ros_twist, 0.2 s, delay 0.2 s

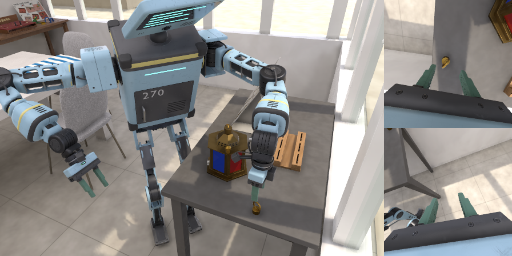R 381 -346 100, 47 35 -81, 59 -81 0, 50. L 614 166 98, 0 0 -100, -62 78 0, 58. Base. Camera 1166 -259 806, -79 28 -55, 36 93 -4

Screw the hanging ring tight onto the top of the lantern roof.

right_twist: {linear: {x: 0.000, y: 0.000, z: 0.000}, angular: {x: 0.00, y: 0.00, z: 0.00}}
right_gripper: {position: 0.050}
left_twist: {linear: {x: 0.001, y: 0.000, z: -0.007}, angular: {x: 0.00, y: 0.01, z: -0.01}}
left_gripper: {position: 0.058}
cmd_vel: {linear: {x: 0.000, y: 0.000}, angular: {z: 0.00}}
